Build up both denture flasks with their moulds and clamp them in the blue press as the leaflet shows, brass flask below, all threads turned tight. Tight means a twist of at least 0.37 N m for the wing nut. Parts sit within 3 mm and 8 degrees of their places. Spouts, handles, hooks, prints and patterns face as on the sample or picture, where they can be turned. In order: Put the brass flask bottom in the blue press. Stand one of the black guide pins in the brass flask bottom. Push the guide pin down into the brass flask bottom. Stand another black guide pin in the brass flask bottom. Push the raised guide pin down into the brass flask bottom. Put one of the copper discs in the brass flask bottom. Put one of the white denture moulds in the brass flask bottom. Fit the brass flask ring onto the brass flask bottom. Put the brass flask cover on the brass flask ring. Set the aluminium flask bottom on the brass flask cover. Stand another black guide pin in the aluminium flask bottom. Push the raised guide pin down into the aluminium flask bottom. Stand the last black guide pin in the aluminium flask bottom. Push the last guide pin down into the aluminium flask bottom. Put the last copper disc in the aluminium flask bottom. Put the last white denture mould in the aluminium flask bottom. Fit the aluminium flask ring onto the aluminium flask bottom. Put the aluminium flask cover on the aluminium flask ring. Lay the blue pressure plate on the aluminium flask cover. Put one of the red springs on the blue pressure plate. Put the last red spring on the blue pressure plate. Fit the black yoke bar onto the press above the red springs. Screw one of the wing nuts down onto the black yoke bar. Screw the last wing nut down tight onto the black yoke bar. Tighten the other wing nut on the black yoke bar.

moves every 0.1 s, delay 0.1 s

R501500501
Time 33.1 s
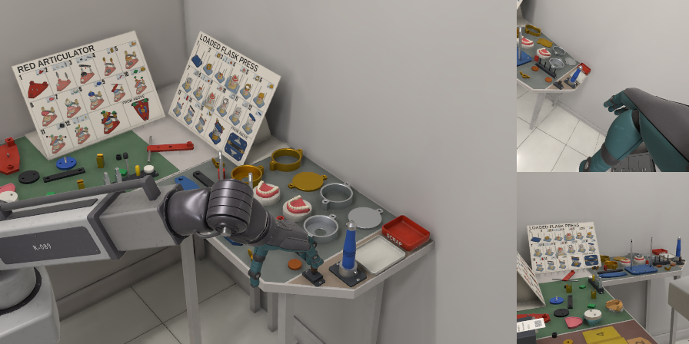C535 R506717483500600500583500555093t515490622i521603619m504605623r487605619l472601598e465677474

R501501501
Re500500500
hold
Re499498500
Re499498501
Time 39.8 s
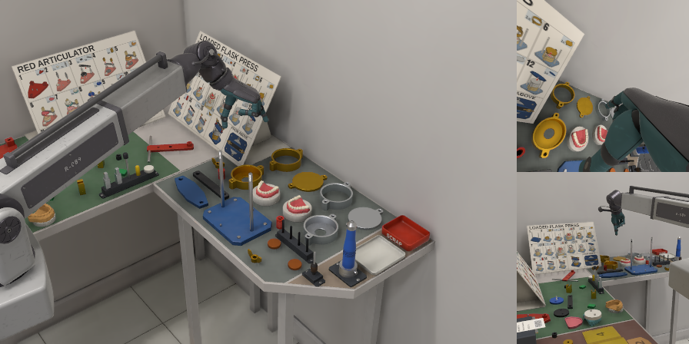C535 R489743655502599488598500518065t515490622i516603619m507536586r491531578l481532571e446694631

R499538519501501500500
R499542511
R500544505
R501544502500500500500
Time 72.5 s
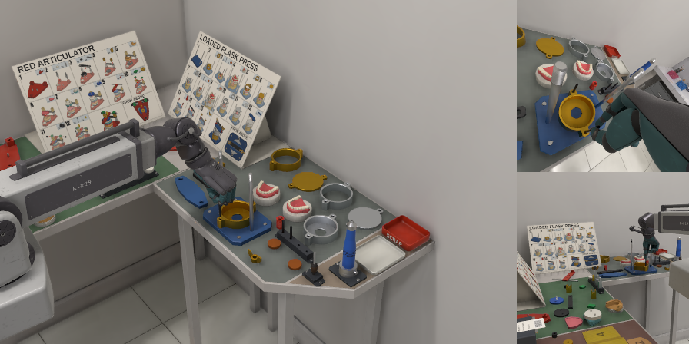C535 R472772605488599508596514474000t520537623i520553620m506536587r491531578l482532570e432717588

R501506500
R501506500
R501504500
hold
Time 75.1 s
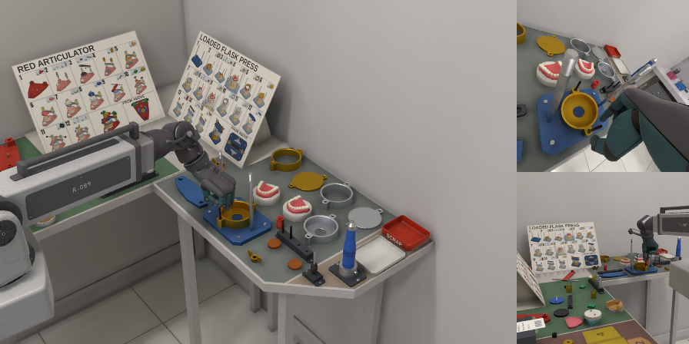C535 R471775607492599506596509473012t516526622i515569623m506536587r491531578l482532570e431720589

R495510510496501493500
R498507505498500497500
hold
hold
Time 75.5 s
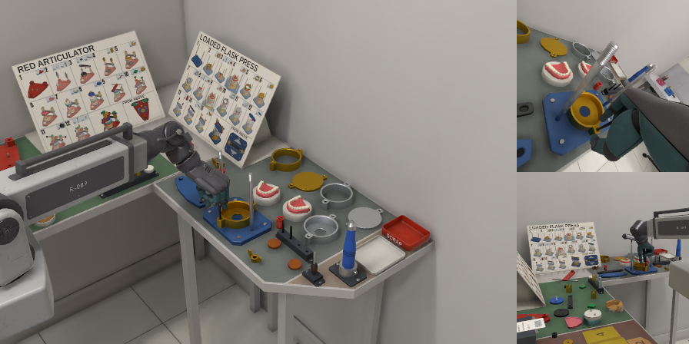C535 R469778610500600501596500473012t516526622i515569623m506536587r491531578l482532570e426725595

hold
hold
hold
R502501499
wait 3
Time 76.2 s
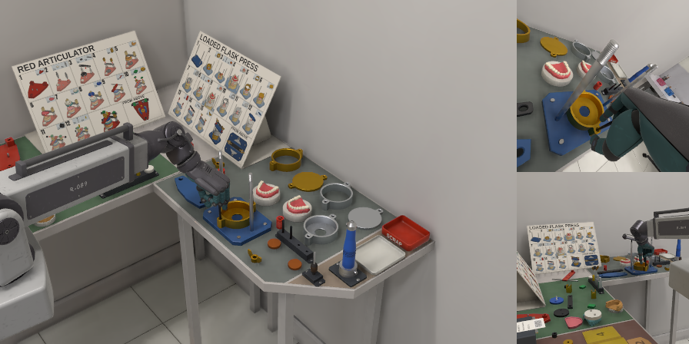C535 R469778610500600501596500473012t516526622i515569623m506536587r491531578l482532570e426725595

R501501500
R501503500
R501504500
R501504499
R501504499
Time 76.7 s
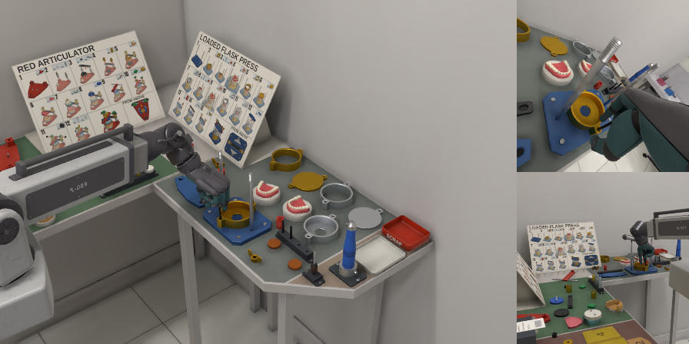C535 R469779610500600501596500473012t516526622i515569623m506536586r491531578l482532570e426725595

R501504499m500501501
R502505500
R502506500m500501502
R501507500
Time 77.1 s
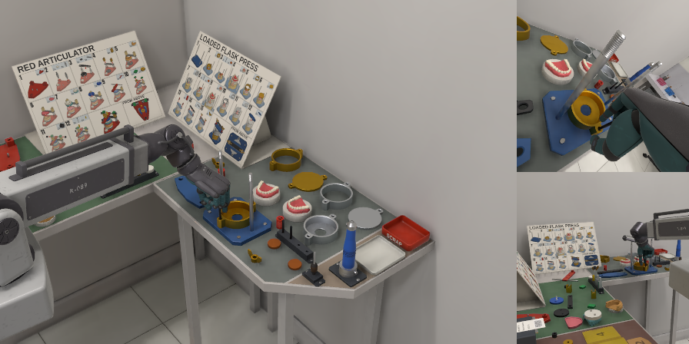C535 R469781610500600501596500473012t516526622i515569623m506536585r491531578l482532570e426727595

R501508500m500501503
R501508500
R501507499
R501507499m500501503
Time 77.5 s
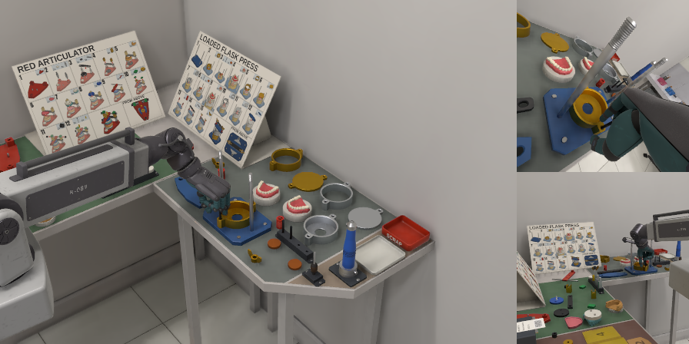C535 R469783610500600500596500473012t516526622i515569623m506536585r491531578l482532570e426729595

R501509500
R501511500m500502505
R501513500
R501514500m500503507
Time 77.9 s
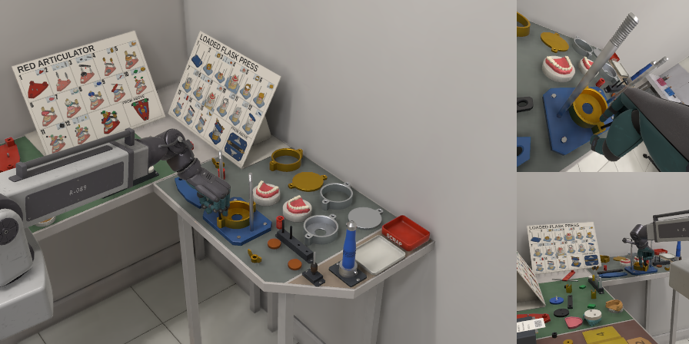C535 R470783610501600500596499473012t516526622i515569623m507535580r491531578l482532570e426729595

R500515500
R500515500m499503511
Rm499503514
Rm499504516
Rm499504518
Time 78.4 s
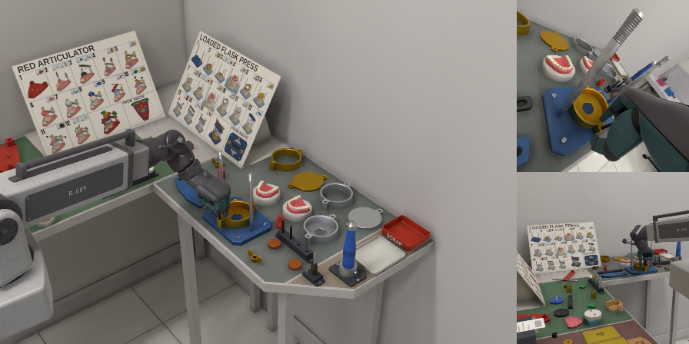C535 R470784609501600499596499473012t516526622i515569623m507535575r491531578l482532570e426730596

Rm498505519
R500508500t500498500i500503500m498506520
R500499500t500494500i500506500m499507521
R500484500t500493500i500508500m499508518
R500467500m499509515
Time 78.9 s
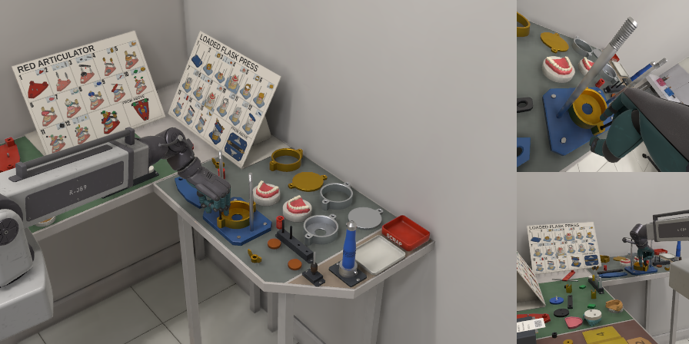C535 R470782610500600500596500473019t515522622i515573623m506538591r491531578l482532570e426729596

R501451499m500500501
R501444499m501497495
R501444499m501494491
R501444499m500496493
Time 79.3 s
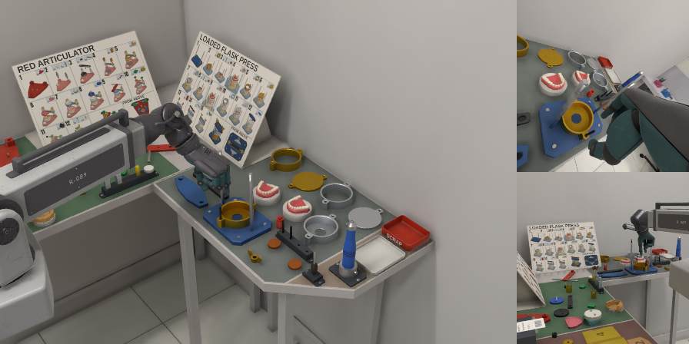C535 R469762610500600501596500473025t515518622i515577623m506540595r491531578l482532570e426714595

R502444499m500497494
R504444498m500499496
R511448492
R520454484500499500500
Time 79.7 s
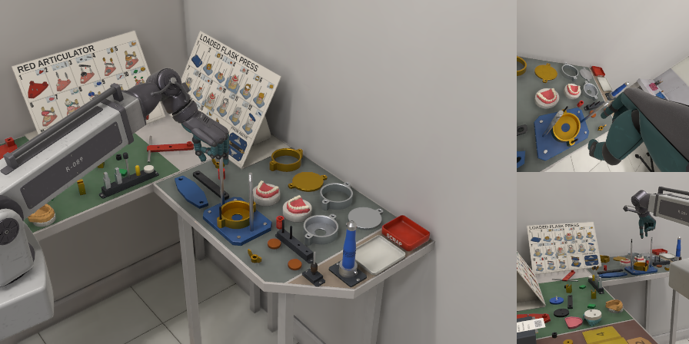C535 R470739609500600501596500473024t515518622i515577623m506536588r491531578l482532570e426695594

R530469476500498500500
R539488469500497500500
R543504466500497499500
R543513466500497499500
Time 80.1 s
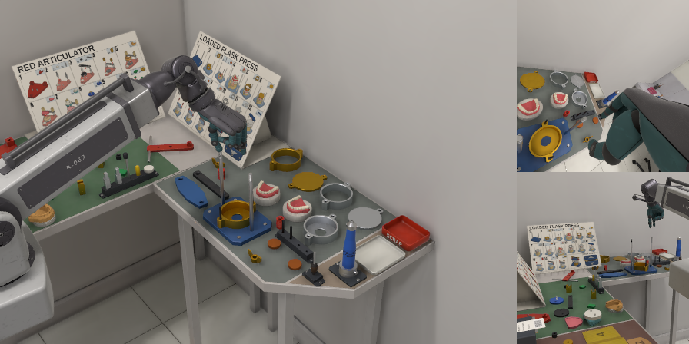C535 R483729598499600501597501476024t515518622i515577623m506536587r491531578l482532570e436684587

R543518466499497499500
R542519466499497500500
R542521466500497500500
R541524467500497499500
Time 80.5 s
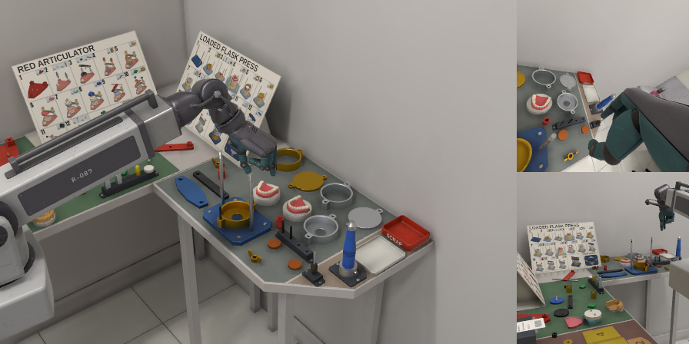C535 R500736584499600501598501480024t515518622i515577623m506536587r491531578l482532570e450689575

R538530469500497499500
R533537473500497499500
R526545479
R519551486500499499500
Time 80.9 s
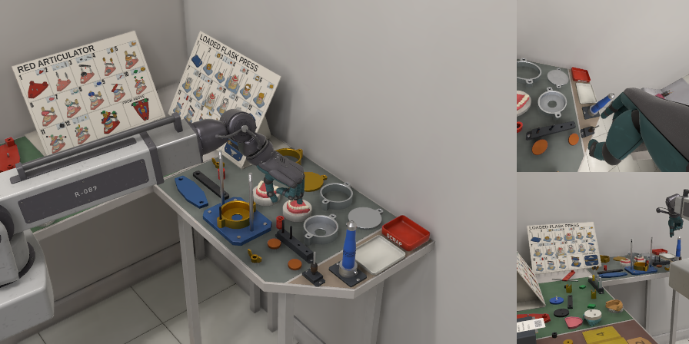C535 R515749572500600501599501485024t515518622i515577623m506536587r491531578l482532570e463699564

R511554492
R505557496
R502555499
R501553501
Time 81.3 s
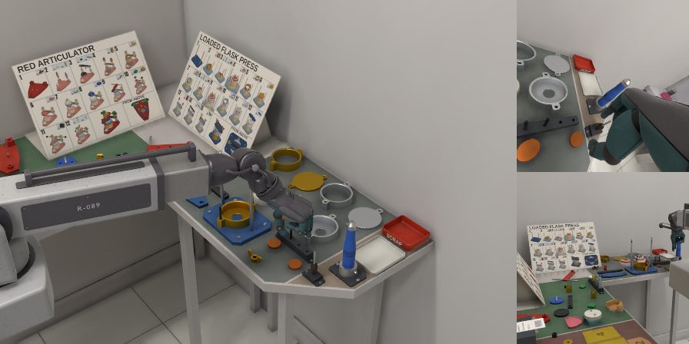C535 R519772569500600501599500485024t515518622i515577623m506536587r491531578l482532570e468717560

R500543501
R500532500
R500519500
hold
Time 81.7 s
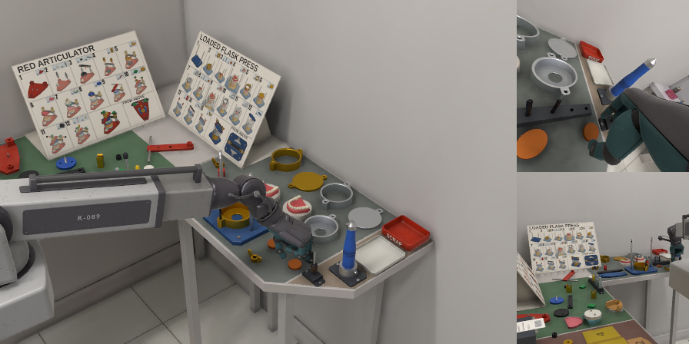C535 R519788569500600501599500485024t515518622i515577623m506536587r491531578l482532570e468733561

hold
R501500500
hold
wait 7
R501509501499499500500
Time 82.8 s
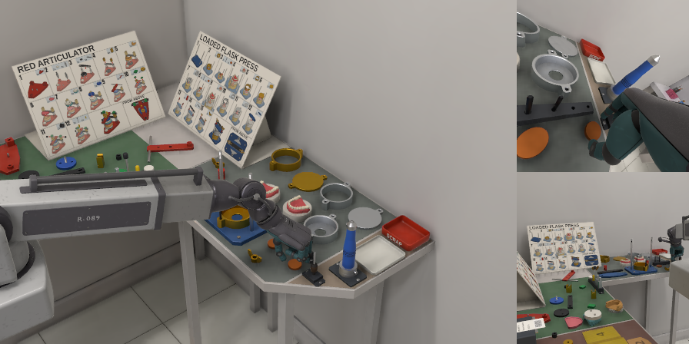C535 R519789569500600501599500485024t515518622i515577623m506536587r491531578l482532570e468734561

R501516502
R501514502
hold
hold
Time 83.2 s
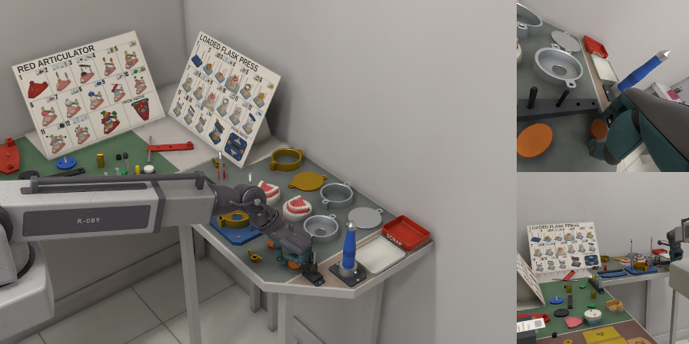C535 R519794570500600500599500486024t515518622i515577623m506536587r491531578l482532570e468738561

hold
Rt500499500
R500501500
R500501501
Rt499499500
hold
hold
Rt500498501
hold
hold
hold
hold
Rt501497500
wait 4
Rt500497501
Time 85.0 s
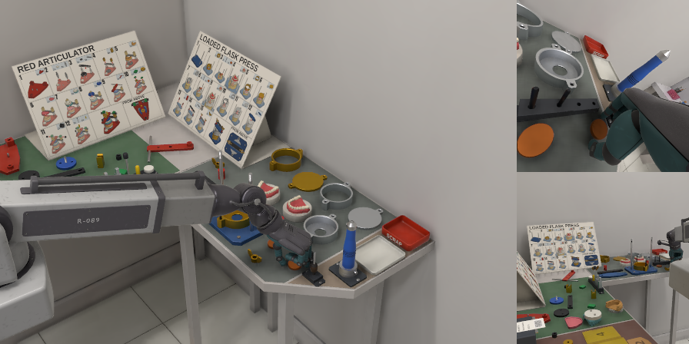C535 R519794570500600500599500486024t515518622i515577623m506536587r491531578l482532570e468738562

hold
hold
hold
Rt500497500
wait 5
Rt500501500i500505499
Rt500505500i500502500
Rt500508500i500497500
Rt500510500i500493500
Rt500504500
Rt500503500i499495500
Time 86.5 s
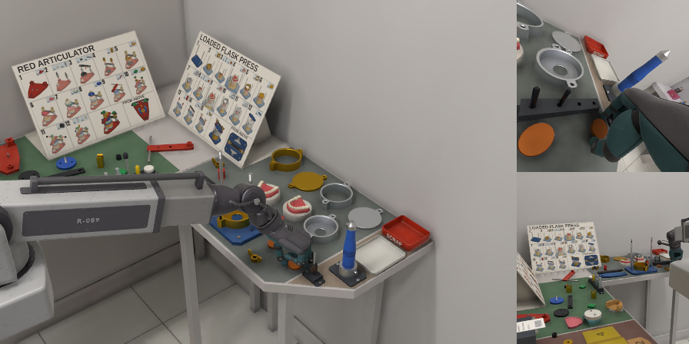C535 R519794570500600500599500486018t515523622i515575623m506536587r491531578l482532570e468738562

Rt500504500i500493500
hold
Rt500501499
Rt501506498i501492499m500499498r500499499l501500499
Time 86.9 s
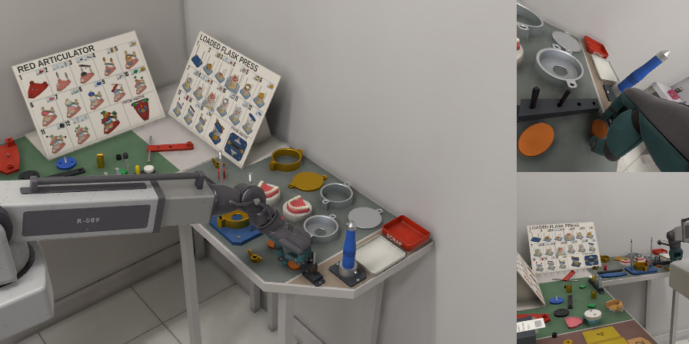C535 R519793570500600500599500486015t515524623i515570623m506536587r491531578l482532570e468738562

Rt501511497i501488498m500498496r500499496l501499497
Rt501514497i501486498m500498496l502499496
R501498500i501488498m500498496r500499496l502499496
R501489500t501513497m500498496r500499496l502500496
R501476500m501498496r500499496l501500496
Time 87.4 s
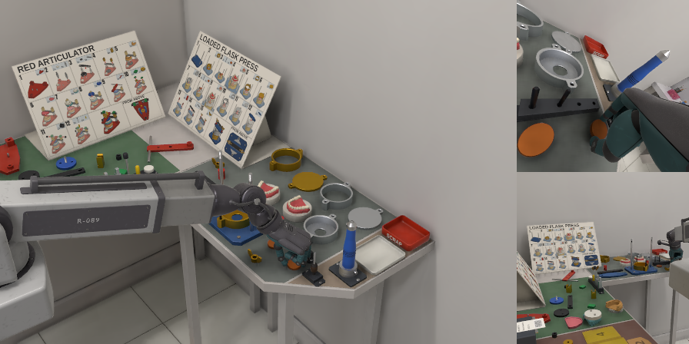C535 R519793570500600500599500486013t515523622i515568623m506534583r492530574l483531566e468738562

R501461500m501499496r500499496l501499496
R500451500m500499496r500499496l501499496
R500445500m500499496r500499496
R499444502m500499496r500499496l500500498
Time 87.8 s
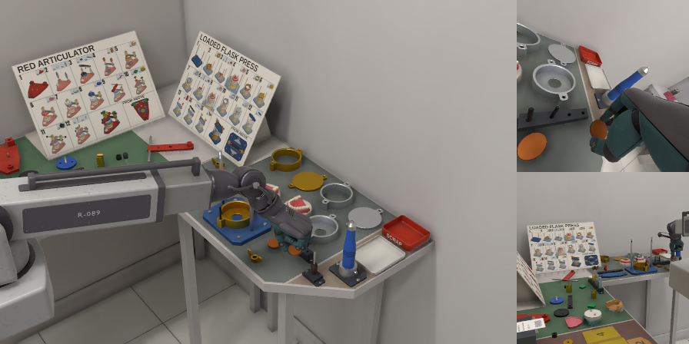C535 R519779570500600500599500486012t515523622i515568623m507533578r492529570l484530561e468726561

R496445506500499500500m500499496r500499496
R491449513
R483455522500498501500m500500497r500500497l500501499
R476463530500497501500
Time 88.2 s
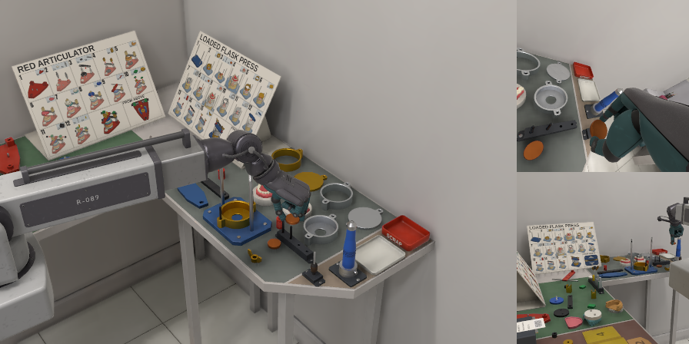C535 R516756573501600500599499487011t515523622i515568623m507532574r492528567l483530558e466707563

R471474537500497500500
R468483541500497500500m500501498r500501498
R467488543500496500500
R466490543500496501500
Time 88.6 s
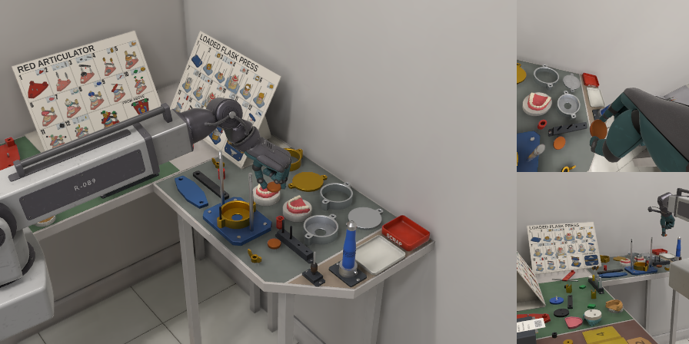C535 R505744587501600500600499491012t515523622i515568623m507532571r492528565l483531557e455697574

R465492544500496501500
R467496543500496500500
R469507539501497500500
R474521533501497501500
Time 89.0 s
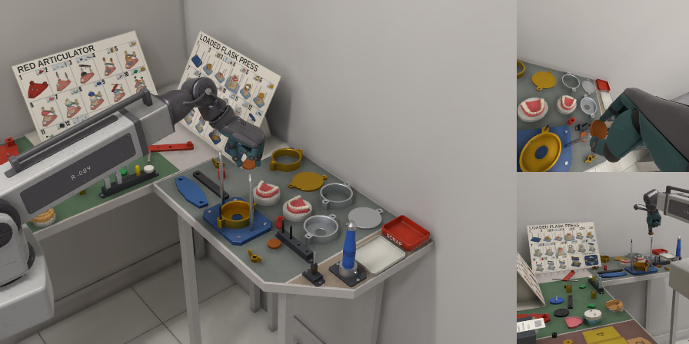C535 R490740605501600499600499497012t515523622i515568623m507533570r492529564l483531557e443694588

R485539520
R495551508
R500556501
R501556499
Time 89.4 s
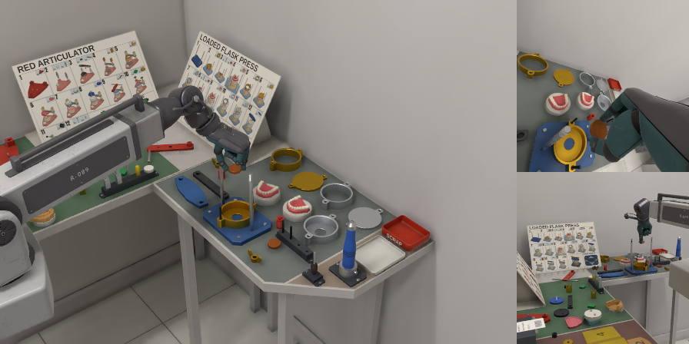C535 R482755615500600500600500499012t515523622i515568623m507533570r492529564l483531557e437706594

R501553499
R501548499
R501535499
R501523499
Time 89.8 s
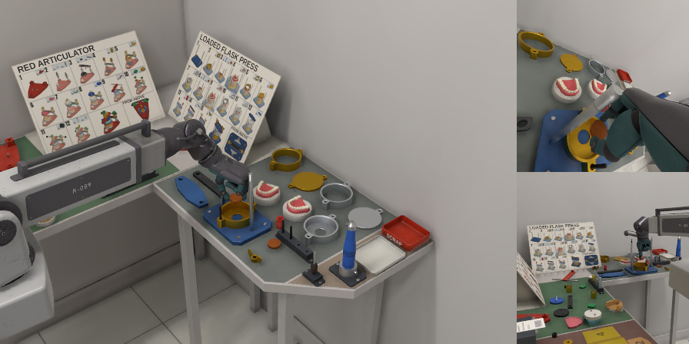C535 R482777615500600500600500499012t515523622i515568623m507533570r492529564l483531557e437724594

R501511500
R501502500
hold
hold
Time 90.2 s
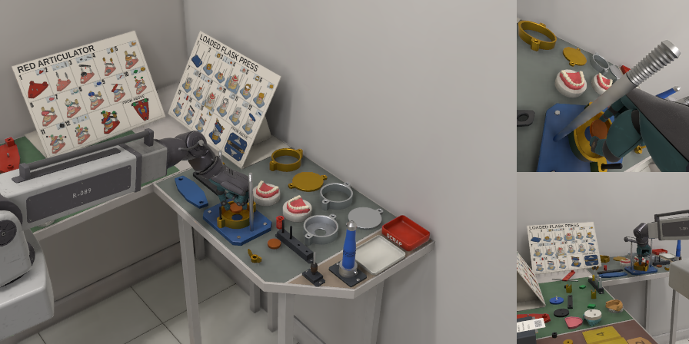C535 R482783615500600500600500499012t515523622i515568623m507533570r492529564l483531557e437729595

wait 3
R501499499
hold
hold
R502509500499500500500
R503517500
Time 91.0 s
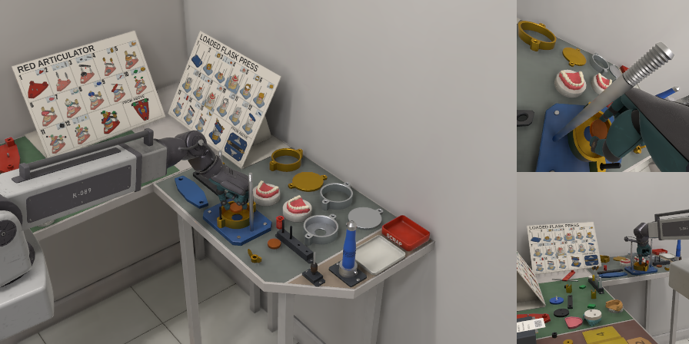C535 R482783615500600500600500499012t515523622i515568623m507533570r492529564l483531557e437729594

R502517500
R501511499
hold
R501502499
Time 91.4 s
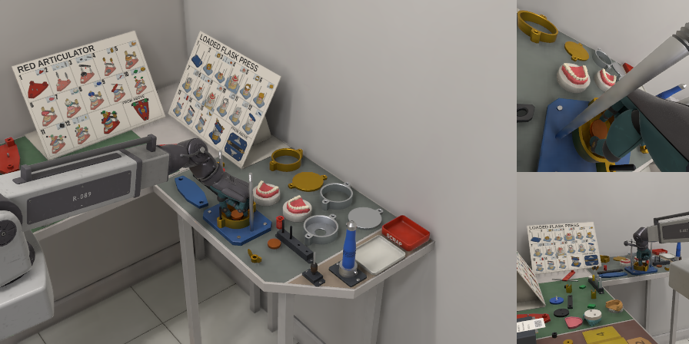C535 R483789615500600499600500499012t515523622i515568623m507533570r492529564l483531557e438734595

R501501500
hold
Rt499497500i501502500r499500498l501500500
Rt499495500
Rt498492500i501503501
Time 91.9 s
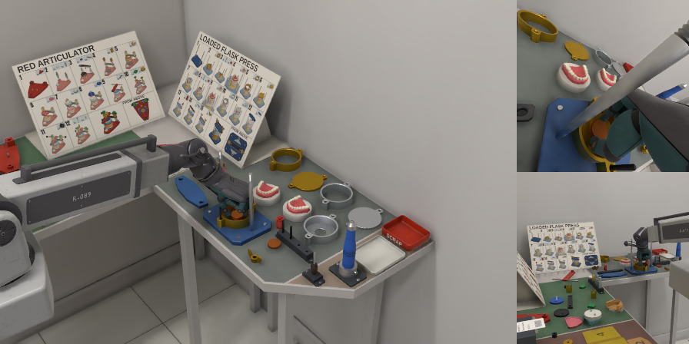C535 R483789615500600499600500499013t515523622i515569623m507533570r492529564l483531557e438734595

Rt499493500i501503500
Ri500501500
Rt500497500i499499500
Rt501500501
Rt501502501
